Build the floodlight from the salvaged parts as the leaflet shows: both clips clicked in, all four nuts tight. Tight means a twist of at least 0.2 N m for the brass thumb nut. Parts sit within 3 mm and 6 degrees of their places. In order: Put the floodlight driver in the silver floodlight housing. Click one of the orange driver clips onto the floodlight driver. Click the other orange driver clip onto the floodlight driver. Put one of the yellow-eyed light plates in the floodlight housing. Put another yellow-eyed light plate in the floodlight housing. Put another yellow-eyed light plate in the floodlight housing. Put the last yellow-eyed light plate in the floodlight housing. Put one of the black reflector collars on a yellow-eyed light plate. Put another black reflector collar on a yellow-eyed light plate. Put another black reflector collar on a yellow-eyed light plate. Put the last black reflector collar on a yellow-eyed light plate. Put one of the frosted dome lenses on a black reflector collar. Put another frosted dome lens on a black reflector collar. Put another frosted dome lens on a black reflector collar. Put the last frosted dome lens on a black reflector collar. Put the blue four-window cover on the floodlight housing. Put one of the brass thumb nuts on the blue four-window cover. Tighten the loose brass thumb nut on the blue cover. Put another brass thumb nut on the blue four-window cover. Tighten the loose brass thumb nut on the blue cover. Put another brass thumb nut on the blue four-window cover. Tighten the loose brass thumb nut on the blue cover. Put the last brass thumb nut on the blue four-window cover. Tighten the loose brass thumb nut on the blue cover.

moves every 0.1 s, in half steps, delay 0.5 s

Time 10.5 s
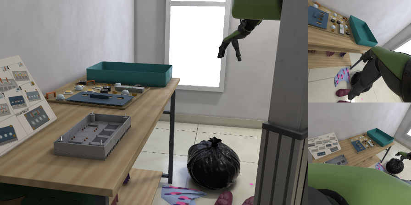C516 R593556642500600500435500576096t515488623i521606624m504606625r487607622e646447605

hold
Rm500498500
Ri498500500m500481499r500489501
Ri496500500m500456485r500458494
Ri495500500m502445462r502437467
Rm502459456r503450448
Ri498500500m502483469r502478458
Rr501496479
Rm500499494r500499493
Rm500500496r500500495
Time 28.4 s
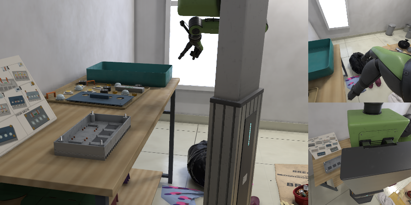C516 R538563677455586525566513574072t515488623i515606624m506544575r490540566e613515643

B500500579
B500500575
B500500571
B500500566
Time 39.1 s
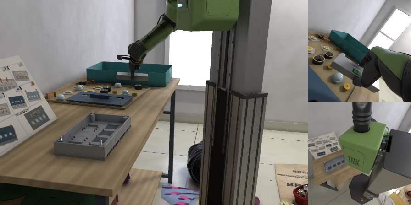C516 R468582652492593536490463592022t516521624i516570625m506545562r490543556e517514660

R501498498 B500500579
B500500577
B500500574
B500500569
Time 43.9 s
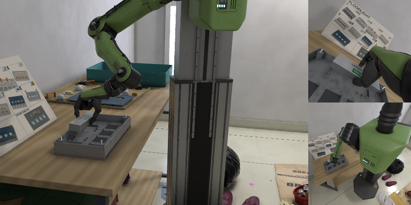C516 R440595519471596504406471520022t516521624i516570625m506545562r490543556e450521571

hold
R500500500
hold
R502498501
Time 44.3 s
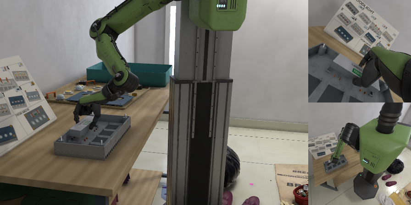C516 R440599519475597504405475519022t516521624i516570625m506545562r490543556e452523572

hold
hold
hold
R503498499
hold
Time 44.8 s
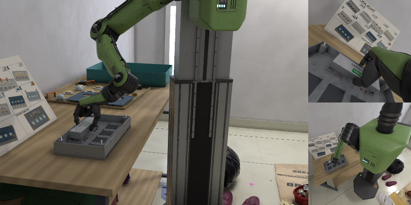C516 R440600519476597504405475519022t516521624i516570625m506545562r490543556e452523572

hold
R502498501
hold
R502502501
R500510500499498497500
R500514500500498496500
R500512500
R501508498501500498500
R503506499
R502504501
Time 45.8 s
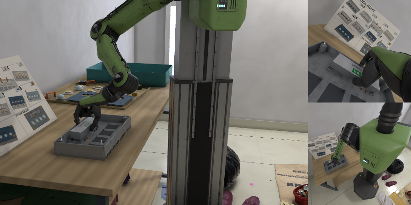C516 R440601519476597504405476519022t516521624i516570625m506545562r490543556e452524572

hold
R502500501500500500500
hold
hold
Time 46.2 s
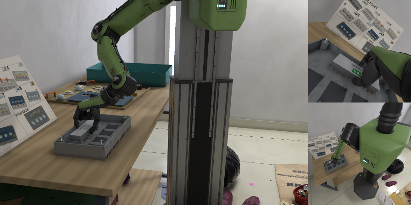C516 R440604519478597505404478518022t516521624i516570625m506545562r490543556e453525572

R502500501t501514497i501487497
Rt500499500i500499500
Rt500498500i500501500
Rt500497500i500502500
Rt500496500i500502500
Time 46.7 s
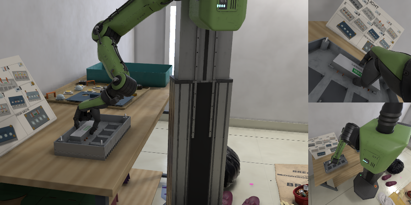C516 R440604519478598505404478518022t516521624i516571625m506545562r490543556e453525572

R500500500i500502500
hold
Rm500499502r500499502
R500492500499500502500
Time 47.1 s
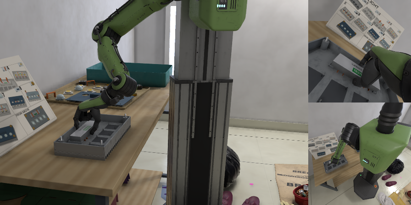C516 R440604519479598505404478518025t516519624i516573626m506545562r490543556e453525572

R500476500500498504500
R502464501499498506500m500500502r500500501
R502456501500498509500t499501500m500500505r500499504
R502456501500498509500i499501500m500500506r500499505
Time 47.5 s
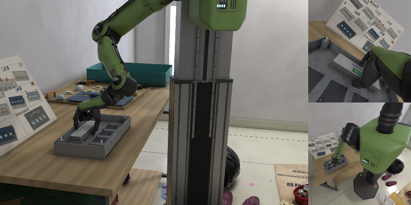C516 R440604519479598505404478518029t516516624i516575626m506545563r490543556e453525572

R501458498500498509500m500500506r500498506
R500464500500498509500m500500505r500499504
R502470501499498506500r500500503
R502478501500498504500m500500502r500500502
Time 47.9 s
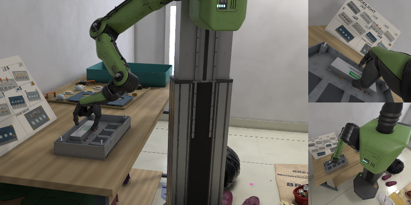C516 R440597519474596504405474517029t516516624i516575626m506544566r490542559e450521572

hold
Rt500501500
hold
hold
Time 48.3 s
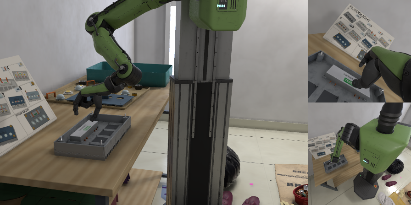C516 R440589519468595502407468516028t515517624i515576626m506544573r490540565e447516570

hold
hold
R498500499
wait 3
B500500495
B500500483
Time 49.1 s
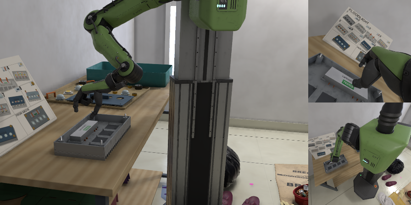C516 R440588519467594502407467515027t515517624i515576626m506544574r490540566e447516569

B500500472
B500500471
B500500483
hold
B499500499
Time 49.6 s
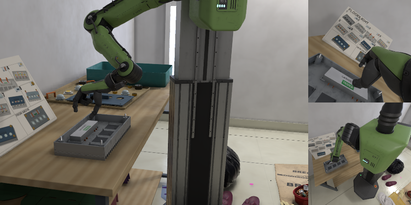C516 R439588521467594503407467517027t515517624i515576626m506544574r490540566e446516572

B498500497
B498500494
B497500492
B496500490
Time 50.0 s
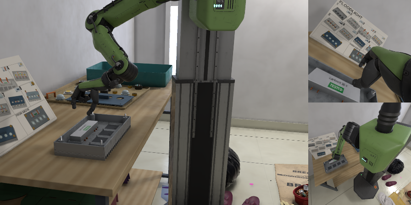C516 R436588529467594505408467522027t515517624i515576626m506544574r490540566e446516578

B496500488
B496500487
B495500486
B495500485
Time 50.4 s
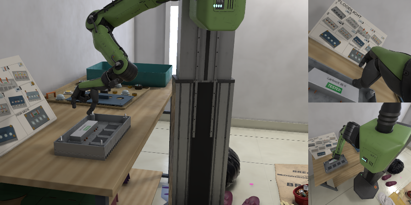C516 R435588531467594505409467524027t515517624i515576626m506544574r490540566e446516580

B495500484
B494500483
B494500482
B494500482
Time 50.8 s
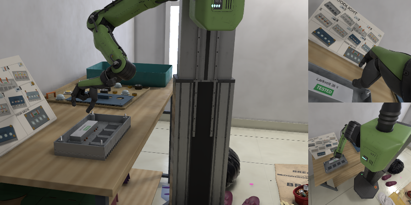C516 R433588538468594507410467527027t515517624i515576626m506544574r490540566e446516587

B494500483
B494500483
B494500483
B494500483
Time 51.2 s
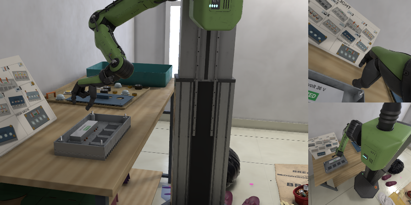C516 R431588547468594508411467532027t515517624i515576626m506544574r490540566e447516595

B494500484
B495500485
B495500486
B496500488
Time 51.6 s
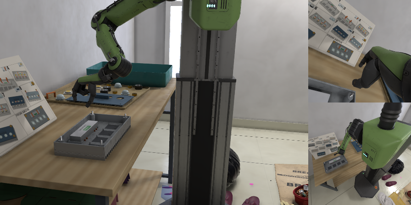C516 R430588556468594510413467536027t515517624i515576626m506544574r490540566e448516603

B496500489
B497500491
B497500492
B498500494
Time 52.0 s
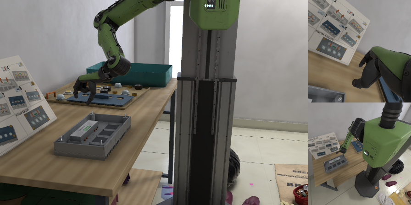C516 R429588564469594511415467540027t515517624i515576626m506544574r490540566e449516610

B499500496
hold
hold
hold
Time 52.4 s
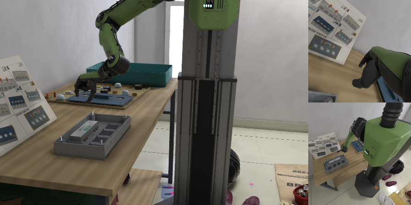C516 R428588569469594512416467543027t515517624i515576626m506544574r490540566e450516615

hold
hold
hold
hold
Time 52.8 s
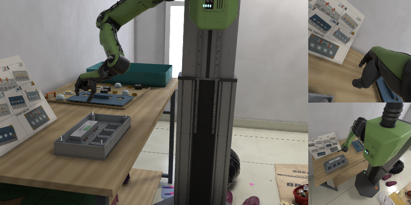C516 R428588570469594512416467543027t515517624i515576626m506544574r490540566e450516616

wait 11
B502500506
B507500520
B514500538
R499500493 B520501553
R500500491 B523501561
B522501561
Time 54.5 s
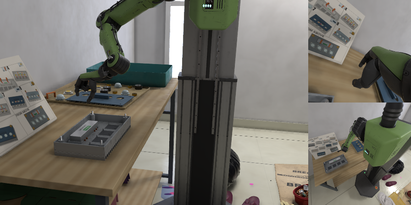C516 R428588570469594512416467543027t515517624i515576626m506544574r490540566e450516615

R502498501 B519501553
B514501538
B508500519
R500500504 B502500501
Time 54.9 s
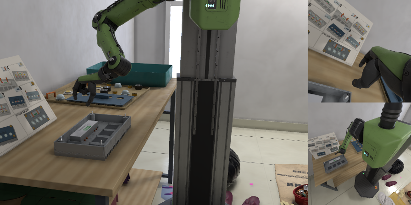C516 R431588548468594508411467533027t515517624i515576626m506544574r490540566e447516592

R499500506 B500500489
B499500480
B500500472
R500500500 B500500465
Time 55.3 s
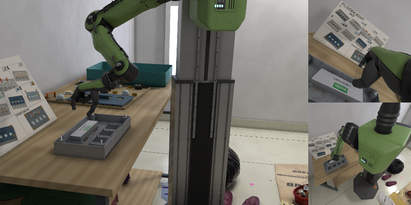C516 R437588522467594504408467520027t515517624i515576626m506544574r490540566e447516572

B500500457
B500500450
B500500443
R501500503 B500500437
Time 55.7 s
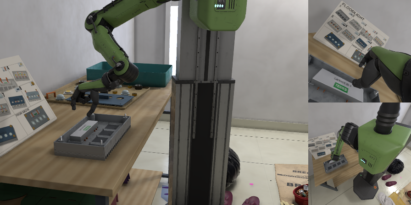C516 R435588528467594505409467523027t515517624i515576626m506544574r490540566e447516578

B500500432
B500500427
B500500423
B500500420
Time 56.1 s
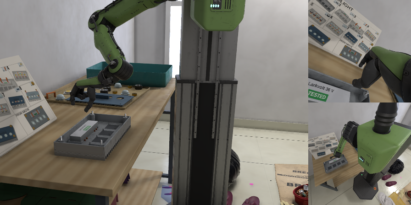C516 R430588545468594510412467535027t515517624i515576626m506544574r490540566e448516594

B500500419
B500500417
B500500416
B500500417
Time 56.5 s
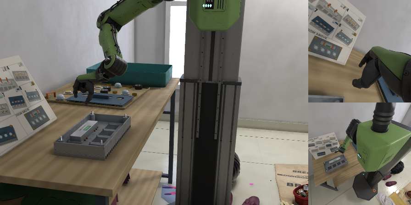C516 R427588572471594516422467553027t515517624i515576626m506544574r490540566e455515618

B500500418
B500500421
R500498500 B500500425
B500500429
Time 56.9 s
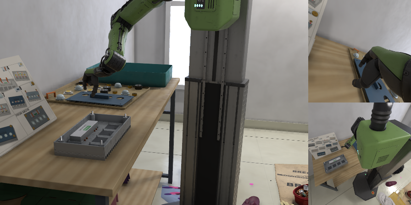C516 R431588604476594522437467570027t515517624i515576626m506544574r490540566e469515642

B500500434
B500500440
B500500446
B500500453
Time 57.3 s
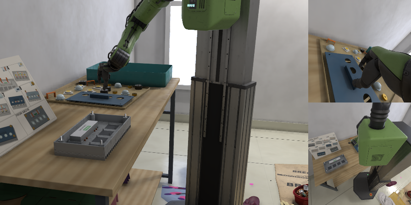C516 R442588634482594528456467583027t515517624i515576626m506544574r490540566e488515661

B500500460
B500500468
R498500499 B500500477
B500500486
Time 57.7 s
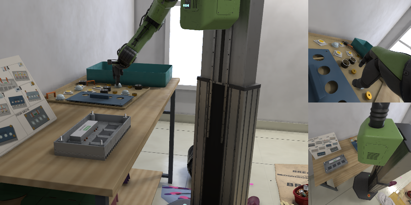C516 R456588656488594531473467590027t515517624i515576626m506544574r490540566e505515673

R497498496 B500500494
hold
hold
hold
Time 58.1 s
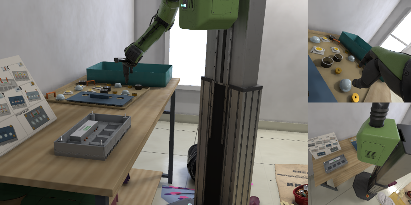C516 R466588667491594532483467593027t515517624i515576626m506544574r490540566e516515677

R487502507501494498500t500497500i500503500
R472506517502486497500t500494500i500505500
R457508524502480497500t500495500
R447510530503474495500
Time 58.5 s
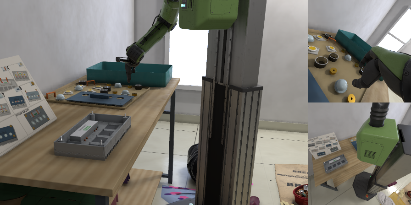C516 R467588668492594532485467593027t515517624i515576626m506544574r490540566e517516678

R439510535502470492500
R433510538502468492500
R429508541502466492500
R431506542502466492500
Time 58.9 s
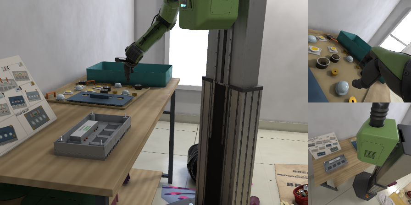C516 R463589670491594532478467592033t515514624i515580626m506544574r490540566e513513679

R431504542502466492500
R431502542501464489500
R430500544501464489500
R433498543500464488500
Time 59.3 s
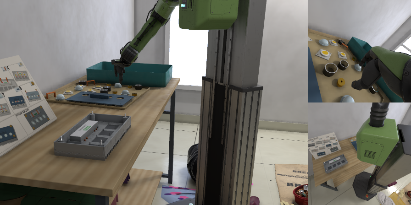C516 R449591678489594532456467584035t515512624i515581626m506544574r490540566e505505680

R435496544498464487500
R435492544498464487500
R436486545498462487500
R438480546496460486500
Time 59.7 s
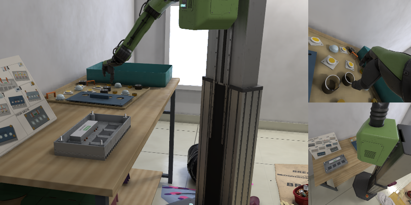C516 R434593687488595530433470568035t515512624i515581626m506544574r490540566e497498681

R445472545495460488500
R452464542494460490500
R460456539496460491500
R468448537496458491500
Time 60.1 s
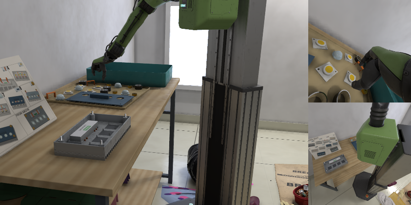C516 R420592697489596526415477548035t515512624i515581626m506544574r490540566e490492679

R477440533495458493500
R484432530496460495500
R493426526497460496500
R500424521499462497500
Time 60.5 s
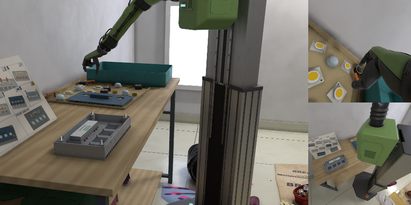C516 R409585706491598520403487520035t515512624i515581626m506544574r490540566e485489678

R505424516499464497500
R508428514500468500500
R509436509500472500500
R510442508500476500500
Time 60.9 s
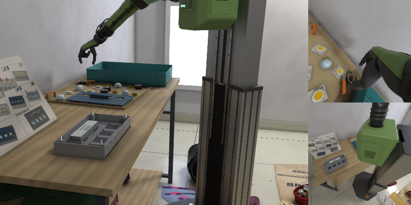C516 R404572713491598515401492490035t515512624i515581626m506544574r490540566e482487676

R509450505500480500500
R510458503500482500500
R509466500500486500500e495496497
R506474501500492500500
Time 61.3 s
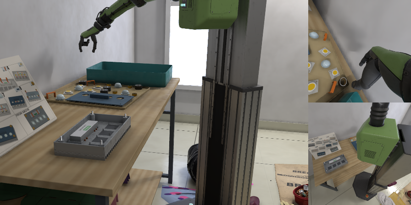C516 R405556717488598512407493465035t515512624i515581626m506544574r490540566e480484675

R503486499502496501500
R503498499500498500500
hold
hold
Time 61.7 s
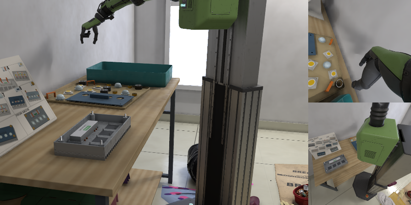C516 R406546718486598511413493452035t515512624i515581626m506544574r490540566e478484675

hold
R501504498
R501514498e500514500
R500524500e498528499
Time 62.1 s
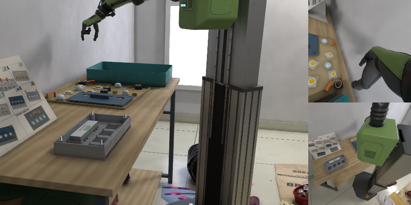C516 R407543718485598511414493449035t515512624i515581626m506544574r490540566e478483674

R499534502e498538499
R499542502e500542500
R500550500e502546501
R501554498e502546501
R500552500e502546501
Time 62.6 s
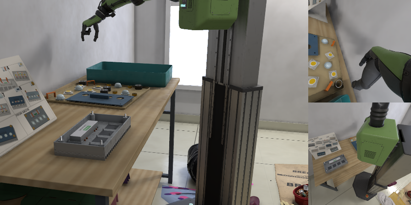C516 R407545718485598511414493449035t515512624i515581626m506544574r490540566e478486675

R500548500e502544501
R500546500e500544500
R500544500e500544500
R499542502e500544500
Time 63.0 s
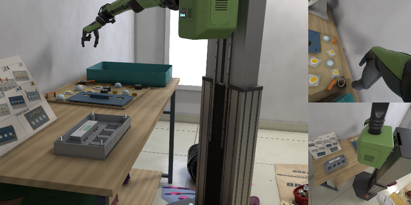C516 R407555718485598511414493449035t515512624i515581626m506544574r490540566e478495675

R499542502e500544500
R500546500e500544500
R500546500e500544500
R500544500e500544500
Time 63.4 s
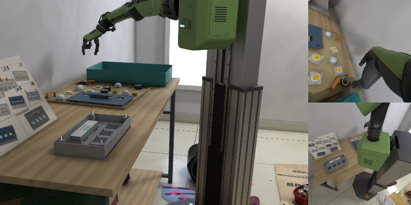C516 R407566718485598511414493449035t515512624i515581626m506544574r490540566e478505675

R500544500e500544500
R498546499e500544500
R500546500e500544500
R500544500e500544500
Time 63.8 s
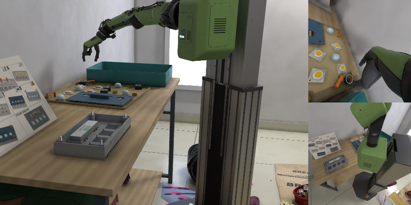C516 R407576718485598511414493449035t515512624i515581626m506544574r490540566e478515675

R500544500e500544500
R500544500e500544500
R500538500e498542499
R500528500e497538498
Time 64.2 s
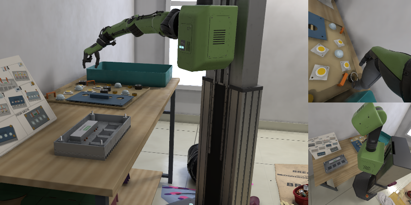C516 R407586718485598511414493449035t515512624i515581626m506544574r490540566e478525675

R500518500e498524499
R500510500e500510500
hold
hold
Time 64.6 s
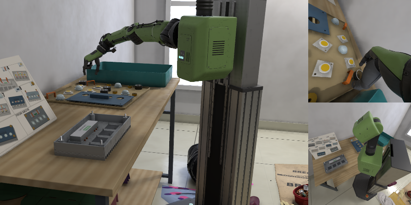C516 R407595718485598511414493449035t515512624i515581626m506544574r490540566e478535675

R501514498
R500524496502500501500
R499524497
R501518498502502501500
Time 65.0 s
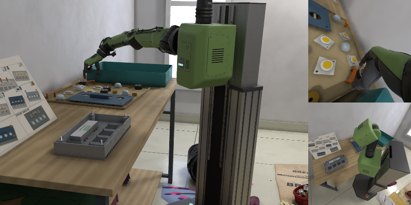C516 R407599718485598511414493449035t515512624i515581626m506544574r490540566e478538674

R500514500
R500510500502500501500
hold
hold
